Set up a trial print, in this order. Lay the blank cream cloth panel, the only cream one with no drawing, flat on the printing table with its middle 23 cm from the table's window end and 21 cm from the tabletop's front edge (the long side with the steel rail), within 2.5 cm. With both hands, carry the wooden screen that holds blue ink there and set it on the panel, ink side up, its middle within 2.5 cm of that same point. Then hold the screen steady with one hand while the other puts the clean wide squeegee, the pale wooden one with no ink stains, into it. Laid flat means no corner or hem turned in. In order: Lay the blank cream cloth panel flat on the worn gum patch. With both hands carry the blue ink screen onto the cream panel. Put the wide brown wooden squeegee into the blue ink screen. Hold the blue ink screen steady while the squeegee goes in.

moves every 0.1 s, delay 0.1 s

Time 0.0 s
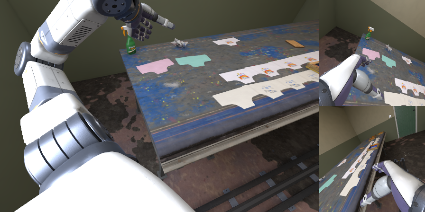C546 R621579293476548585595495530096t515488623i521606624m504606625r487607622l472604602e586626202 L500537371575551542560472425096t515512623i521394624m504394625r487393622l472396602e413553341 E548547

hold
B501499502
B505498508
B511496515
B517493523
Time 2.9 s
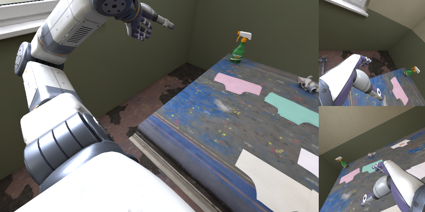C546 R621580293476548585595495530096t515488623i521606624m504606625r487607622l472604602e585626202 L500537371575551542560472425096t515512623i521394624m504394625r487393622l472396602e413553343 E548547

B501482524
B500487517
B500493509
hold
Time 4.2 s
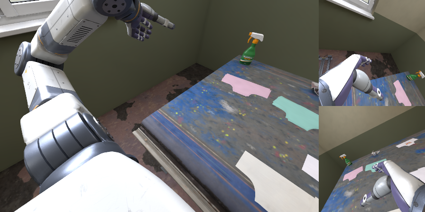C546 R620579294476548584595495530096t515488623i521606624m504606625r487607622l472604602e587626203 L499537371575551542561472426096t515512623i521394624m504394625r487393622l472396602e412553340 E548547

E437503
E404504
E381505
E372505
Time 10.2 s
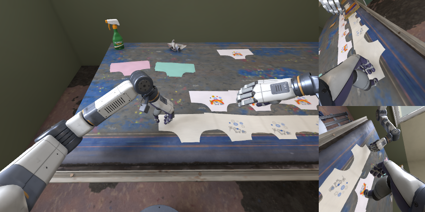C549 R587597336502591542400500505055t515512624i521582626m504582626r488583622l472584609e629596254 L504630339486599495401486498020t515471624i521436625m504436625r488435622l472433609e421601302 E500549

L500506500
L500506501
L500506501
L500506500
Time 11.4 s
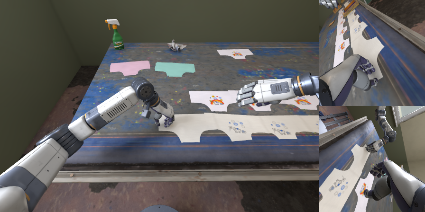C549 R587597336502591542400500505055t515512624i521582626m504582626r488583622l472584609e629596254 L505636340486599495401486497019t515471624i521437625m504437625r488435622l472433609e422604300 E500549

Li500498501m500498501
Li500498501m500498501
hold
Li500498500
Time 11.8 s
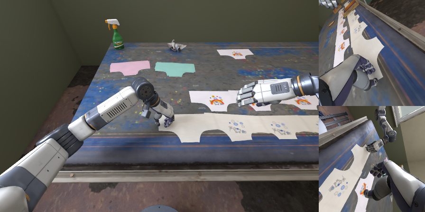C549 R587597336502591542400500505055t515512624i521582626m504582626r488583622l472584609e629596254 L504636339486599495401486497020t515471624i521437625m504436625r488435622l472433609e422604300 E500549

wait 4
L500502500
L499502500i501499501
L496502501
L491502502m499498501
L483502503
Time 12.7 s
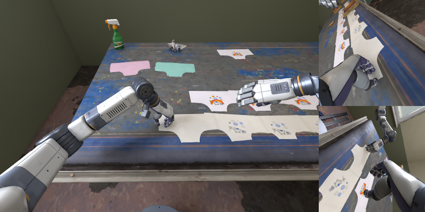C549 R587597336502591542400500505055t515512624i521582626m504582626r488583622l472584609e629596254 L504636340486599495401486497021t515471624i522434626m504435626r488435622l472433609e421604300 E500549

L475503505
L466503507i499504499m500501499
L460503508i499505499
L457503509i499506498
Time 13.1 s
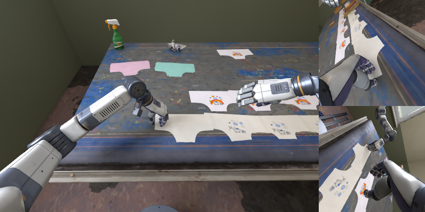C549 R587597336502591542400500505055t515512624i521582626m504582626r488583622l472584609e628596254 L494636342487599495401487497023t515471624i522431627m503435625r488435622l472433609e413603297 E500549

L456503509i499506498m501501500
L455502508i499506498
L455501507
L455502506i500500501
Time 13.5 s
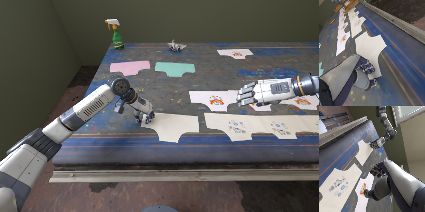C549 R587597336502591542400500505055t515512624i521582626m504582626r488583622l472584609e628596254 L474636345486599495401486497019t515471624i521438624m504435625r488435622l472433609e402601292 E500549

L456502505i500498501
L455502503
L455502502500501500500
L455502501m499501500
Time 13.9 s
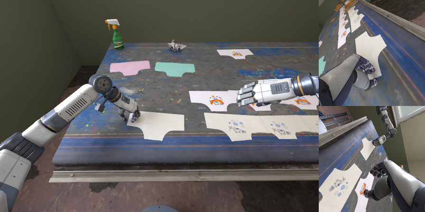C549 R587597336502591542400500505055t515512624i521582626m504582626r488583622l472584609e628596254 L460636346487599496401487497021t515471624i521436625m504435625r488435622l472433609e393598286 E500549

L455503501
L455503500
L455503500
L454503500
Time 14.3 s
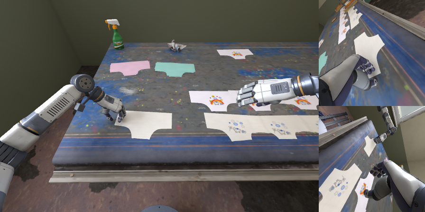C549 R587597336502590543400500505055t515512624i521582626m504582626r488583622l472584609e628596254 L442636347487599496401487498022t515471624i521433626m503436625r488435622l472433609e385595281 E500549

L454503500499501501500i501504499m501500500
L456503500i501505499
L459503500
L465502499i500505499
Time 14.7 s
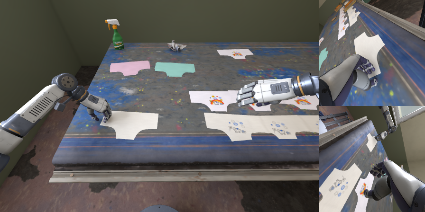C549 R587597336502591542400500505055t515512624i521582626m504582626r488583622l472584609e628596254 L424636347487599495401487499021t515471624i522436625m504435625r488435622l472433609e380591276 E500549

L472502499500500501500
L481502500i499500500
L488502500i499498501
Lm499502500
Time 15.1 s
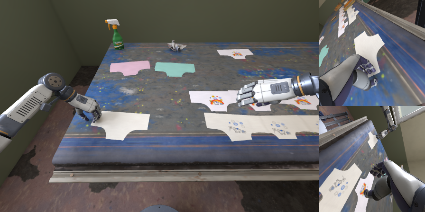C549 R587597336502591542400500505055t515512624i521582626m504582626r488583622l472584609e628596254 L416636346487599496401487499020t515471624i521438625m504434625r488435622l472433609e378590274 E500549

L497503500i500498500
Li500499500
hold
L498502501i500499500r500499500
R494500500498500498500 L498499501
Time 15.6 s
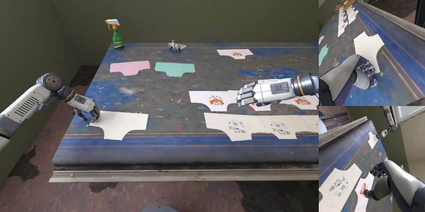C549 R587597336502591542400500505055t515512624i521582626m504582626r488583622l472584609e628596254 L415636346487599495401487499021t515471624i521436625m503435625r488435622l472433609e378590274 E500549

R487500500496501496500 L499494501t500502500i500496500m500499500r500497500l500498500
R473500499492502492500 L500484500t500503500m501498500l500497500
R458500497488503488500 L502473500i500498500m501497500
R446502495487503487500e482495551 L510467497503501499500t500505500i500496500m500495500r500496500l500496500
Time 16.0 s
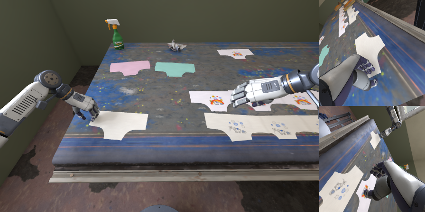C549 R575597335515594530401514507055t515512624i521582626m504582626r488583622l472584609e628592263 L415628346486599496401486499026t515474624i521432625m504433625r488432622l472430609e377588275 E500549

R440504494490502489500e474501551 L521467493506502498500t500502500i500498500m500497500r500498500l500498500
R439509492496501496500e475508536 L534472488509502497500t500506500i500494500m500494500r500494500l500494500
R440514490504499504500e480516515 L545477485512502496500t500502500i500498500m500498500r500498500l500498500
R445518490510498511500e485526496 L552481483514502496500t500506500i500494500m500494500r500494500l500494500
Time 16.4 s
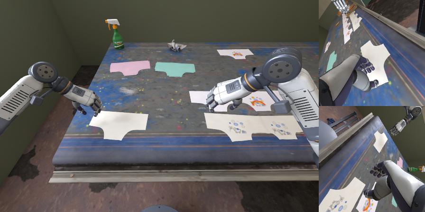C549 R554601332520594526402519507055t515512624i521582626m504582626r488583622l472584609e619595277 L428619343490599508401490500035t515478624i521428625m504428625r488427622l472425609e375586271 E500549

R452519491513497514500e489530483 L553484482514503496500t500502500i500499500m500498500r500498500l500498500
R463516493512497513500e492527480 L553486483514503495500t500507500i500494500m500493500r500494500l500494500
R475511495509498510500 L553487483514503495500t500502500i500499500m500498500r500499500l500498500
R487506498505499506500 L550487484514503495500t500506500i500494500m500494500r500494500l501494500
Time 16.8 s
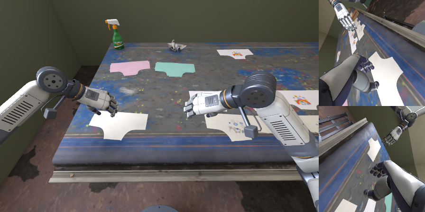C549 R537607330504591541400502506055t515512624i521582626m504582626r488583622l472584609e615605272 L449612337496596528400495502045t515483624i521423625m504423625r488423622l472421609e376589270 E500549

L547488485513503495500t500502500i500498500m500499500r500498500l500498500
L535491489510502496500t500505500i500495500m500496500r500495500l500496500
L524494492506501498500
L512497496503501499500
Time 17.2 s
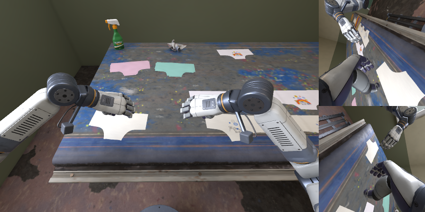C549 R536607329502591542400500505055t515512624i521582626m504582626r488583622l472584609e614606271 L464608332501591541400499505053t515487624i521419625m504419625r487418622l472416609e379593272 E500549

hold
hold
hold
hold
B501497500
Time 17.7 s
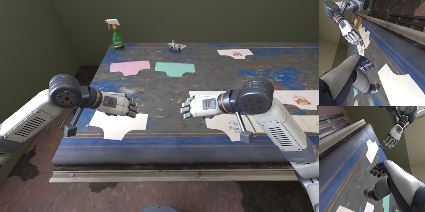C549 R536607329502591542400500505055t515512624i521582626m504582626r488583622l472584609e614606271 L466608332502591542400499505055t515488624i521418625m504419625r487418622l472416609e379593273 E500549

B501492500
B499487500
B500482500
B501477500
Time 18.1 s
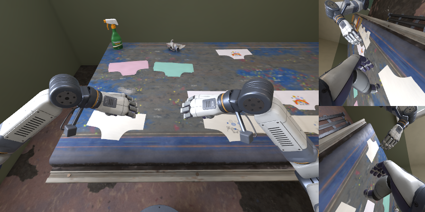C548 R536607330502591542400500505055t515512624i521582626m504582626r488583622l472584609e614606271 L466608332502591542400499505055t515488624i521418625m504419625r487418622l472416609e380593273 E500549

B500472500
B500467500
B500463500
B500460499
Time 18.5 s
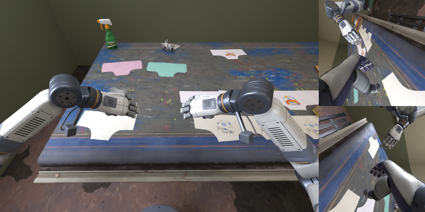C549 R536607330502591542400500505055t515512624i521582626m504582626r488583622l472584609e612606271 L466608332502591542400499505055t515488624i521418625m504419625r487418622l472416609e377593273 E500549

B501455499
B501451500
B500447500
B500444500
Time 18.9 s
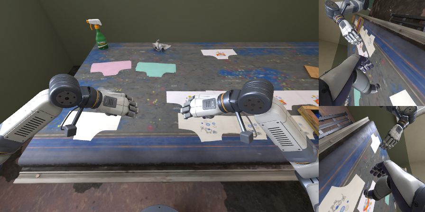C549 R536607329502591542400500505055t515512624i521582626m504582626r488583622l472584609e615606270 L466608332502591542400499505055t515488624i521418625m504419625r487418622l472416609e380593272 E500549

B501441500
B501438499
B500435499
B501434500
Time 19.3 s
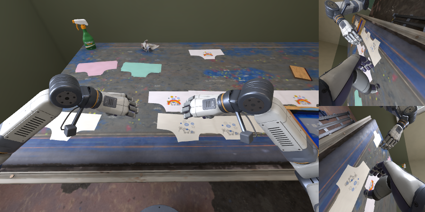C549 R536607329502591542400500505055t515512624i521582626m504582626r488583622l472584609e611606270 L466608332502591542400499505055t515488624i521418625m504419625r487418622l472416609e376593273 E500549

B501431500
B500429499
B501428499
B501427500
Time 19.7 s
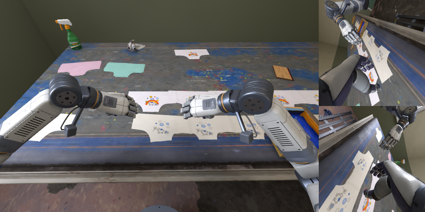C549 R536607330502591542400500505055t515512624i521582626m504582626r488583622l472584609e614606271 L466608332502591542400499505055t515488624i521418625m504419625r487418622l472416609e379593273 E500549

B501425500
B501425500
B501424499
B501426499
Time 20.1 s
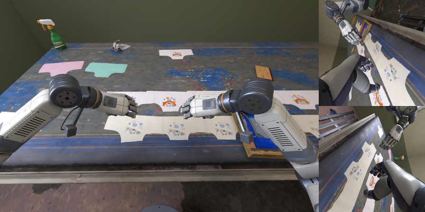C549 R536607330502591542400500505055t515512624i521582626m504582626r488583622l472584609e614606271 L466608332502591542400499505055t515488624i521418625m504419625r487418622l472416609e379593273 E500549

B501426500
B501427500
B501429499
B501431499
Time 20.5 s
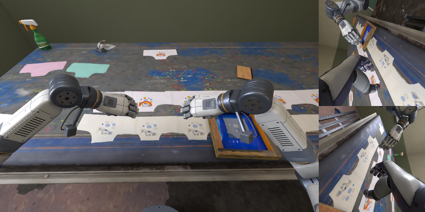C549 R536607330502591542400500505055t515512624i521582626m504582626r488583622l472584609e614606271 L466608332502591542400499505055t515488624i521418625m504419625r487418622l472416609e379593273 E500549

B501431500
B501433500
B501436500
B501440500
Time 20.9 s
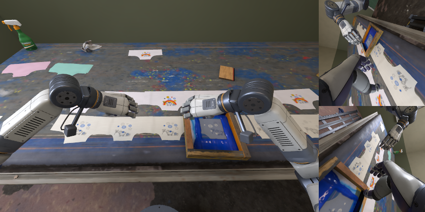C549 R536607330502591542400500505055t515512624i521582626m504582626r488583622l472584609e610606271 L466608332502591542400499505055t515488624i521418625m504419625r487418622l472416609e376593273 E500549

B501442499
B501446499
B501449500
B501452500
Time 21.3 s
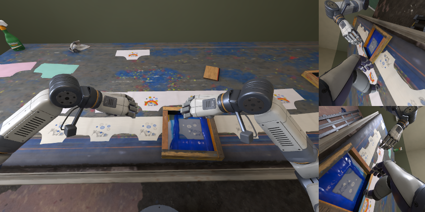C549 R536607329502591542400500505055t515512624i521582626m504582626r488583622l472584609e611606270 L466608332502591542400499505055t515488624i521418625m504419625r487418622l472416609e377593273 E500549

B500456500
B500461500
B501465500
B501470500
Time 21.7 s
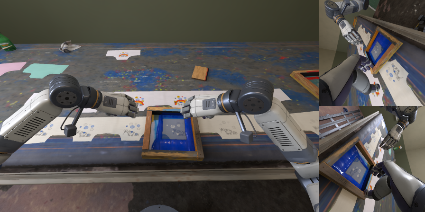C549 R536607330502591542400500505055t515512624i521582626m504582626r488583622l472584609e614606271 L466608332502591542400499505055t515488624i521418625m504419625r487418622l472416609e379593273 E500549

B501475500
B500479499
B500484499
B500489500
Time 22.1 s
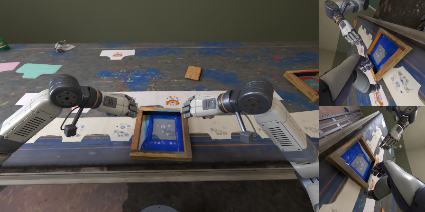C549 R536607330502591542400500505055t515512624i521582626m504582626r488583622l472584609e614606271 L466608332502591542400499505055t515488624i521418625m504419625r487418622l472416609e379593273 E500549

B500494500
hold
hold
hold
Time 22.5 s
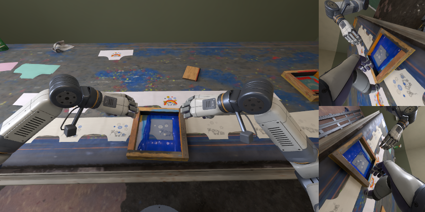C549 R536607329502591542400500505055t515512624i521582626m504582626r488583622l472584609e614606270 L466608332502591542400499505055t515488624i521418625m504419625r487418622l472416609e380593273 E500549

hold
hold
hold
hold
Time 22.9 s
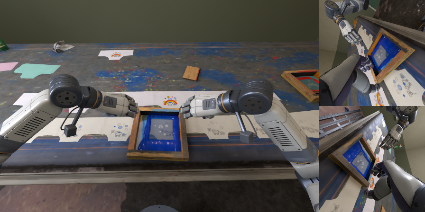C549 R536607329502591542400500505055t515512624i521582626m504582626r488583622l472584609e614606271 L466608332502591542400499505055t515488624i521418625m504419625r487418622l472416609e379593273 E500549

R497504500 L502504499
R494509499 L505509499
R488518498498499500500 L510517497499499500500
R483526498498498500500t500502500i500499500m500499500r500499500l500499500 L514524497498498499500t500499500i500501500r500501500l500501500
R482532499498498500500t500501500 L515530496498498499500
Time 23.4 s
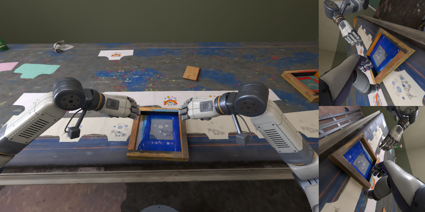C549 R532614329502591540400500504055t515512624i521582626m504582626r488583622l472584609e612609270 L469614331501591541400500504055t515488624i521418625m504419625r487418622l472416609e381597272 E500549

R485533499r500497500l500498500 L512532497498499500500t500498500r500502500l500502500
R491531499499500500500t500505500i500497500m500498500 L508530498t501494500i500502500m500501500r500502500
R495528499t500503500i500497500m500497500r500497500l500497500 L504528499t500497500i500503500m500504500r500503500l500502500
R499525500t500506500i500497500 L501525499t500494500i500504500m500502500
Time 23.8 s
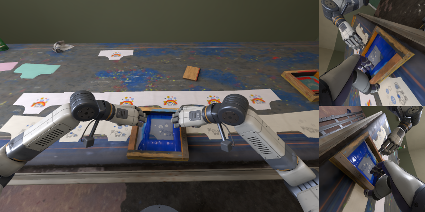C549 R527626329502592539400500503049t515516625i521579626m504580626r488580622l472582609e609614266 L473626330501592539400500503049t515484624i521420625m504420625r488420622l472418609e384602270 E500549

R500522500t500499500i500499500m500499500r500498500l500498500 L500523500t500499500m500503500r500502500l500502500
R500517500t500504500i500497500m500498500 L500516500t500496500m500501500
R500511500t500499500i500499500m500499500 L500510500t500502500
R500505500 L500505500
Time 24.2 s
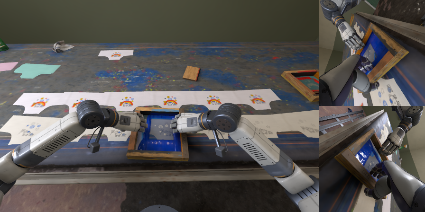C549 R527634329501592539400500503044t515518625i521577626m504577626r488578622l472580609e609615262 L473633330501592539400500503044t515481624i521423625m504422625r488422622l472420609e384604268 E500549

hold
Lt500501500
Rt500506500i500494500m500494500r500494500l500494500 Lt500494500i500506500m500506500r500506500l500506500
Rt500512500i500488500m500488500r500488500l500488500 Lt500488500i500512500m500512500r500512500l500512500
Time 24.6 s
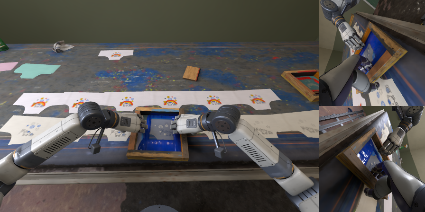C549 R527634329501592539400500503044t515518625i521576626m504576626r488577622l472579609e609615262 L473634330501592539400500503044t515483624i521424625m504423625r488423622l472421609e384604267 E500549

Ri500487500m500488500r500488500l500488500 Lt500488500i500512500m500512500r500512500
Rt500511500i500487500m500487500r500488500l500488500 Lt500489500i500512500m500512500r500513500l501512500
Rt500509500i500494500m500494500r500495500l500495500 Lt500491500i500505500m500505500r500506500l501506500
Rt500504499i500496499m500498499r500498500l500494500 Lt500497499i500503499m500501499r500502499l500506500
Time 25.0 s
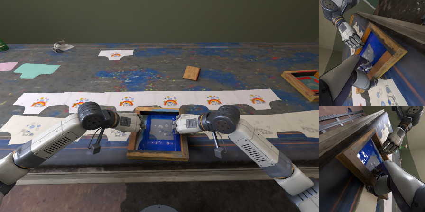C549 R527634329501592539400500503021t515528625i521564627m504564627r488564622l472564609e609615262 L473634330501592539400500503022t515472625i521436626m504435626r487436623l473436609e384604268 E500549

Rt501515494i499491496m500497497r500497499 Lt502485495i500508497m500503498r500504498
Rt502525490i499486494m500493496r500495498 Lt503475490i499513495m500506497r500505498
Rt502526490i499485495 Lt503472489i499515495m500508497r501504499
Rt503527490i500484495m500492497 Lt503472489i499517494m500510497r501505499l500501500
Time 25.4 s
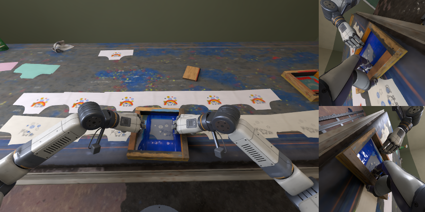C549 R527634329501592539400500503019t515530624i521564626m504564625r487564622l472561609e609615262 L473634330501592539400500504019t515470624i521436625m503436626r487435622l472439609e384604267 E500549

hold
Rt503527489 Lr500505498
Ri499484494
hold
R500498499 L500498500
R500495499500500500500 L500495500
R500488500e498500504 L500489500
R500481500 L499481500
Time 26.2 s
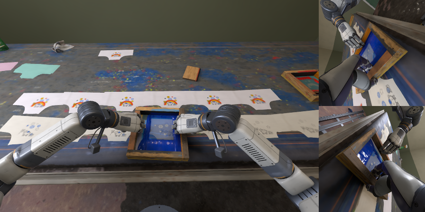C549 R527631329501592539400500503019t515530624i521564625m504564625r487564622l472561609e609615263 L473631330501592539400500504019t515470624i521436625m503436626r487435622l472439609e384604268 E500549

R500475503 L499475503
R500471509500500500500 L499471508500499500500
R500473519500499500500 L500473516500498500500
R500479527500498500500 L499478523500497500500
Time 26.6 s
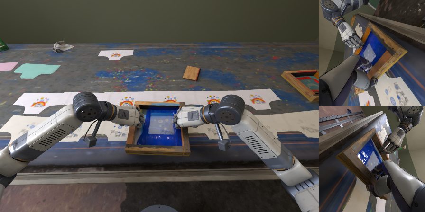C549 R527621334501592539400500501019t515530624i521564625m504564625r487564622l472561609e607613271 L473621335501592539400500502019t515470624i521436625m503436626r487435622l472439609e385601274 E500549

R500485529500498500500 L499485524500497499500
R500489527500498500500 L499489522500497499500
R500492520500498500500 L500492517500497500500
R500495513 L500494511
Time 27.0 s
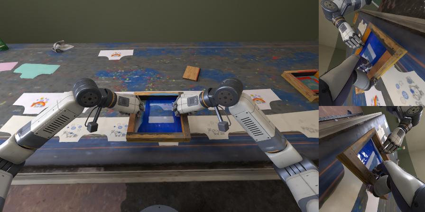C549 R527617344499592539400500498019t515530624i521564625m504564625r487564622l472561609e604609279 L473617343499592539400500499019t515470624i521436625m503435626r487435622l472439609e388599279 E500549

R501497507 L500497506
hold
hold
hold
B500501500
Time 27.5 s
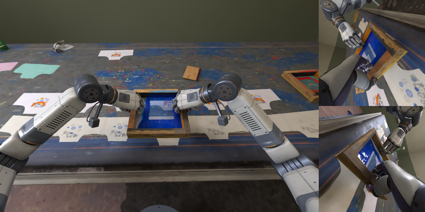C549 R527617345499592539400500498019t515530624i521564625m504564625r487564622l472561609e603609281 L473617344499592539400500499019t515470624i521436625m503435626r487435622l472439609e389599280 E500549

B500504500
B500508500
Lt502472489m501510496r501504499 B500513500
Rt502526490r501495498 B499517500
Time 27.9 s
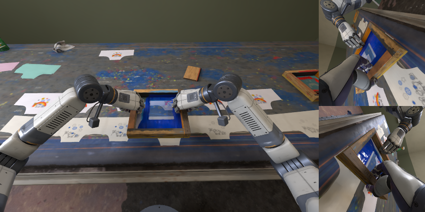C549 R527617345499592539400500498019t515530624i521564625m504564625r487564622l472561609e604609280 L472617344499592539400500499019t515470624i521436625m504435626r487435622l472439609e390599280 E500549

B499522500
B500526500
B500530500
B499533500
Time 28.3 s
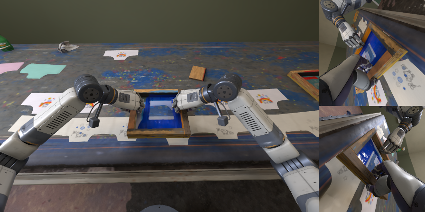C549 R527617345499592539400500498019t515530624i521564625m504564625r488564621l472561609e605609280 L473617344499592539400500499019t515470624i521436625m504435626r488435622l472439609e391599280 E500549

B499537500
B499541500
B499544500
B500548500
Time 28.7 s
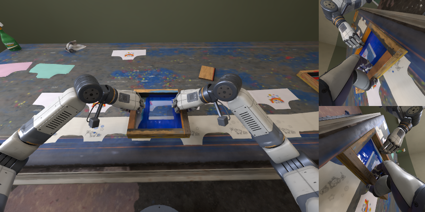C549 R527617345499592539400500498019t515530624i521564625m504564625r488564621l472561609e603609281 L473617344499592539400500499019t515470624i521436625m504435626r488435622l472439609e389599280 E500549

B499551500
B498554500
B499557500
B499561500
